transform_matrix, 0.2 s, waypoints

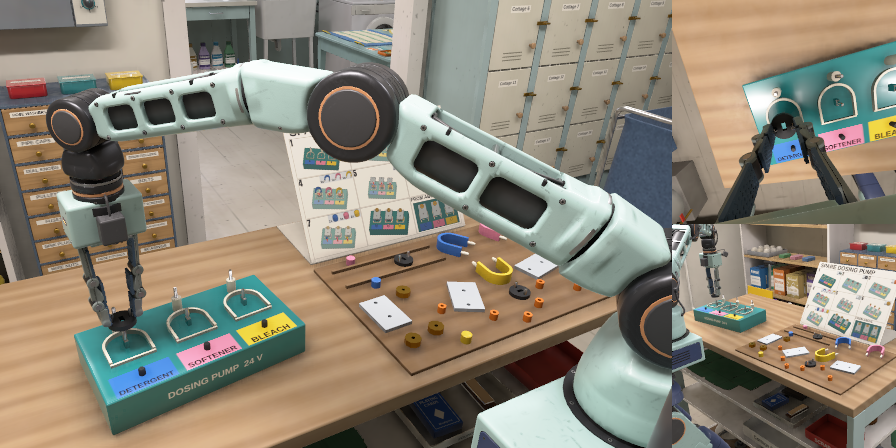R 524 469 140, 0 0 -100, 13 -99 0, 32. Base. Camera -208 512 635, 78 -43 -46, -47 -88 3
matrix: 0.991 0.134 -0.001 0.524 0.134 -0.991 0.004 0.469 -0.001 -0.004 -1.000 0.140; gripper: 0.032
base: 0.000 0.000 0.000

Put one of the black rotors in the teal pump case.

matrix: 0.989 0.150 -0.002 0.526 0.150 -0.989 0.003 0.469 -0.001 -0.004 -1.000 0.126; gripper: 0.029
